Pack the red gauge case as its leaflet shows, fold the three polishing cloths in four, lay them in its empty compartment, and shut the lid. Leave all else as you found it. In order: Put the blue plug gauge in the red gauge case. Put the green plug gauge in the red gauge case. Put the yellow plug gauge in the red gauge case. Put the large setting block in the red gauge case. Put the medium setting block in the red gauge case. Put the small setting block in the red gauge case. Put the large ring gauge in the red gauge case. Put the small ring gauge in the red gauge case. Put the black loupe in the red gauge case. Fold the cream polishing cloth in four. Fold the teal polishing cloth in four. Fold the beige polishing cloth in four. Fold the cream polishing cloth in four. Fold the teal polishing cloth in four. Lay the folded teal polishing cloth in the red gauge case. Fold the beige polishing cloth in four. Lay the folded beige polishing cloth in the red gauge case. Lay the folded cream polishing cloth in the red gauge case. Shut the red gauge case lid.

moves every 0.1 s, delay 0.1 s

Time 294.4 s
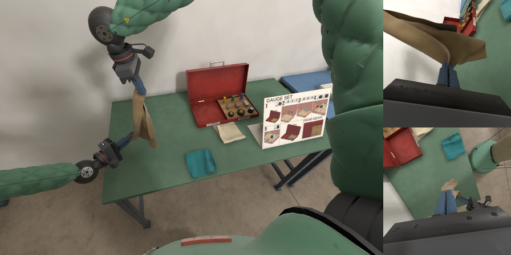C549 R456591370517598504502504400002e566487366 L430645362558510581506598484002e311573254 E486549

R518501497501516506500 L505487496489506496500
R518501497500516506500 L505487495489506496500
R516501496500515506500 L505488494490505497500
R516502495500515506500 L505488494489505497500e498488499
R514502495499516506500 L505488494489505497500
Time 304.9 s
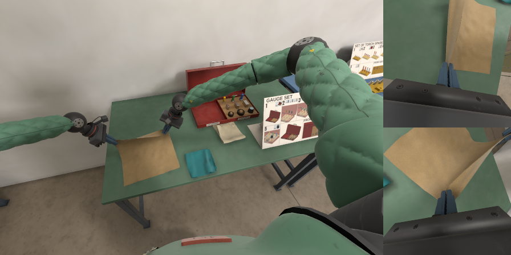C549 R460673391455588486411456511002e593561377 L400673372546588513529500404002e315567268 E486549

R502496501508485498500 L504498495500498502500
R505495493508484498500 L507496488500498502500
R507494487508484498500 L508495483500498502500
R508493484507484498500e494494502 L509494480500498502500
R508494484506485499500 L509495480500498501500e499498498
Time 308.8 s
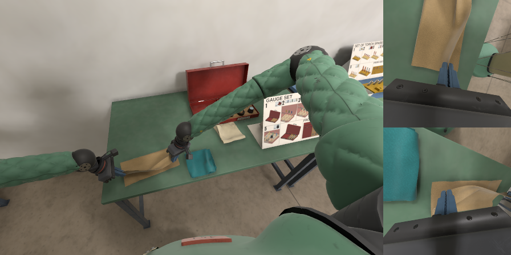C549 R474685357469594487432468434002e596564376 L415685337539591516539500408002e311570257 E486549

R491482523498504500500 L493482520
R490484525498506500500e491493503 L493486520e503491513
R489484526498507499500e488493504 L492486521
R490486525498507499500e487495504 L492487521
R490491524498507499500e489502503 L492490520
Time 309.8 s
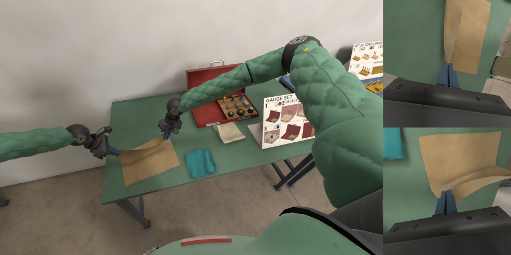C549 R462678385468594487416466457002e587562379 L406676359539591516540500408002e314566265 E486549

R492511518498507499500 L494508513
R497510509 L498508506
R503505496502497501500 L504504494
R509498483503492501500 L509499482e501500502
R513496474504490501500 L512498474
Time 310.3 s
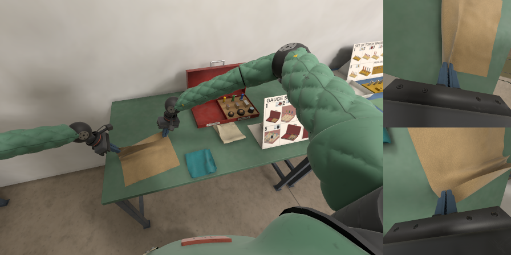C549 R460683389468594487415466460002e586565378 L405680362539591516540500408002e315567265 E486549

R514497471504490502500e505498499 L513500472
R513501470503490502500 L513504472
R513504471502491501500 L512507473
R513507472502493501500 L512510474
R513508471502493501500 L512511474
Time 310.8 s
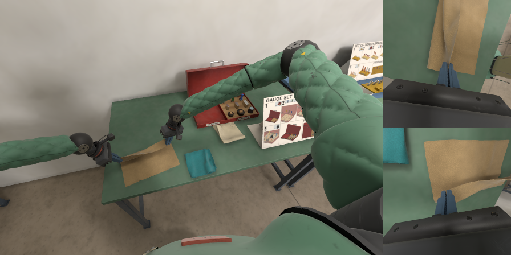C549 R466684375468594487424466444002e591564378 L410682348539591517540500408002e312569261 E486549

R513508472502493501500 L512511475e501506501
R513509472502493501500e501507499 L511512475e502508501
R511509476502495501500e500507499 L510510480e502509502
R509509480501496500500e500509499 L507510484
R508509483501497500500e499510499 L506510488
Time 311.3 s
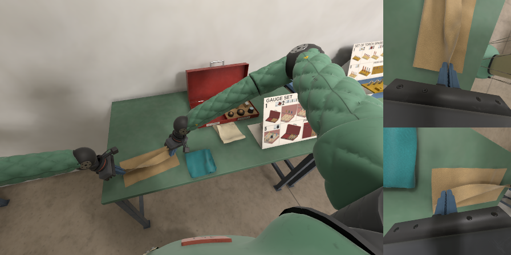C549 R472689361468594487431468435002e594567377 L415689337539591517540500408002e312573258 E486549

R506508488501497500500e498507500 L505508492
R505506491e497507500 L503505494
R504503493500499501500e497504500 L502503496
L502501497
hold
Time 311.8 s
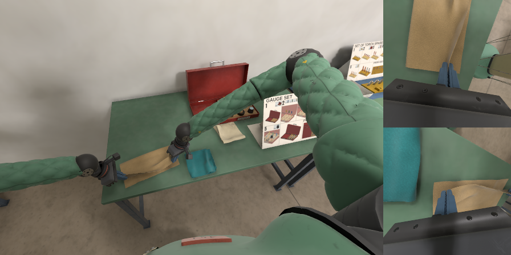C549 R474693356468594486434468432002e595569376 L417693333539591517540500408002e312575258 E486549

hold
R501499499
hold
R502500498500499501500 L502500499500499500500
R502501497499498503500 L502501498500498500500
R503502496497498505500 L502501496500497501500
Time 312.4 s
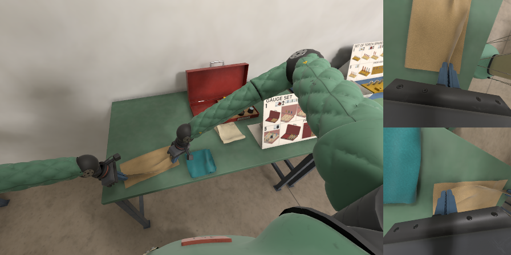C549 R475693356467593485435466432002e596570376 L417694333539591517541500409002e313575258 E486549

R503503495496498506500 L503501495501496501500
R504503495496498506500 L503502495501496500500
R504503496496499506500 L502503496500497500500
R503503497496500507500 L502503497
R502502497496500507500 L503502497
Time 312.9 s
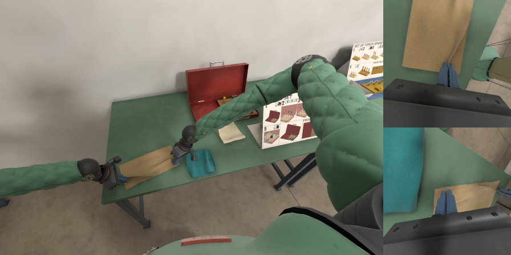C549 R476696355457587478441454434002e602574373 L418696331537591519546500411002e312578257 E486549

R502501498497501505500 L502501498
R502501498498501504500 L501501498
hold
hold
hold
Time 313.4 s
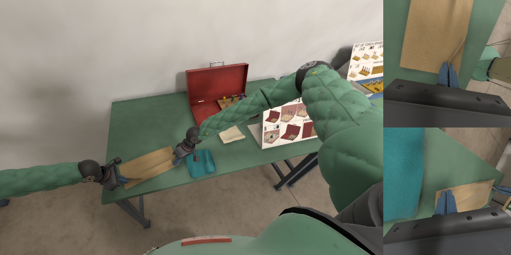C549 R476696354452584475443449436002e605577371 L418696331537591519546500411002e312578256 E486549

hold
R501499498500500499510 L502499499500500500510
R501498498501500499507 L502499499500500500508
R501498499501500498500e492497504
R502498499501500497500 L501499498
R502498498502500496504e493499503 L501499497500499500504
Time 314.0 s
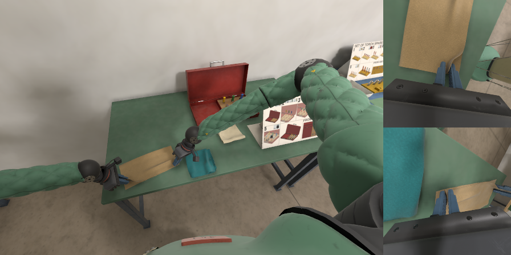C549 R476696354455586476442451435008e603574373 L418696330537591519546500411010e312578256 E486549

R503499498503500495500e495504501 L501499496500499501500
R505500499504500492500e493507501 L502500494499500503500
R507500501506500489500e489501504 L501500493498500504500
R508500502506500489500 L501499492498500504500
R508500502506500490500 L501499492498500504500
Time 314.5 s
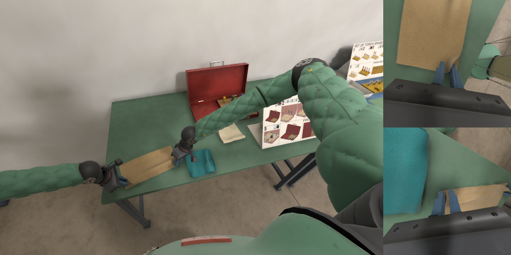C549 R478696355468593484435466432012e600575374 L418697328533593518546500411014e312579256 E486549

R509500501505500491500 L501499491
R509499501503500493500 L500499490499500501500
R510499501502500495500 L500499489
R510499501503500496500 L501499490
R509498502503500496500 L501498490
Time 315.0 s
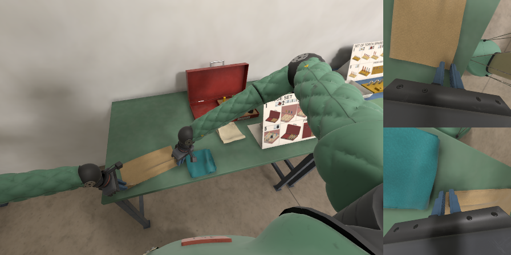C549 R483697356480597490432479430012e598572375 L417697323531594516546500411014e312579254 E486549

R509497502502500496503 L501496490500500500503
R508492501501500497500e495490503 L500492492
R507487500501500498507 L499487493500500500505
R505482500 L499482493
R504479500 L500478494
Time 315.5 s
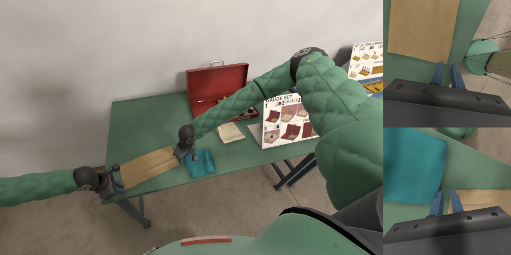C549 R486692357485599492431484430019e598567376 L417692319531594516546500411019e310576249 E486549

R502472501 L498472497e497485496
R498467502 L497467500e496482495
R496470502 L497470502e497486495
R496477501 L498478501e499490499
R498487501 L499487501
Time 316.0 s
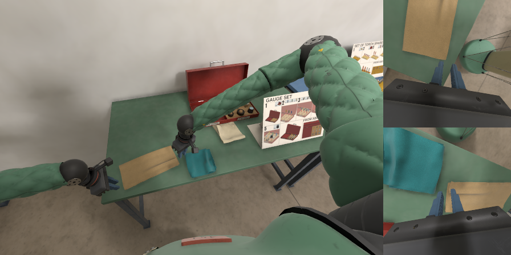C549 R485677358485599492431484430019e600558376 L415678319531594516546500411019e307569244 E486549

L501495500
R501499499 L502498500
hold
hold
R497500498 L501499499500498501500
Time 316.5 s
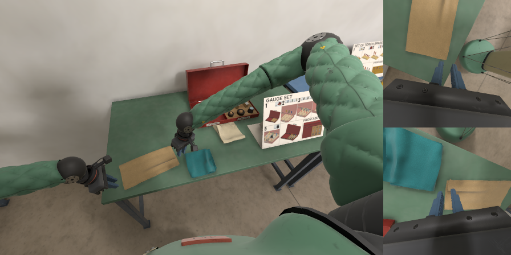C549 R485676358485599492431484430019e601557376 L415677319531594516546500411019e307568244 E486549

R492500498499501499503 L501500499499495501503
R485500498499502497500 L502500500498490500500
R479500497499503496500e469503509 L502501501497487500500
R475500496499503496500e463501510 L502502501496485501500
R474500497498503496500 L502501502496484501500
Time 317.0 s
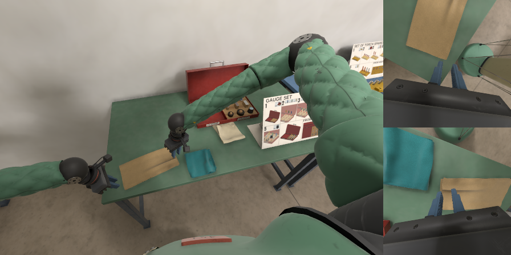C549 R475677357490599491427486433022e588558379 L415678320527595517562496422022e308570245 E486549

R474500497498503496500 L502501501496484501500
R474499497499503497500 L503499501496484501500e504503512
R474501495499503496503 L503501500496483501503
R473500496499503496500 L502501501496483501500
R473500496498503496500 L502502500496484500500
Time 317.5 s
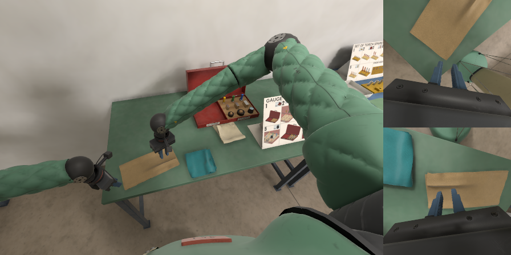C549 R460678356497599488423490437025e570560382 L416679321520596517583492445025e309574248 E486549

R474500496498503496500 L502501501496484500500
R473501497499503496500 L503501501496484501500
R473500497499503497500e464506500 L503501501496484501500
R474500497499503497500 L503501501496483501500e504504513
R474499496499503496503 L502501500496483501503
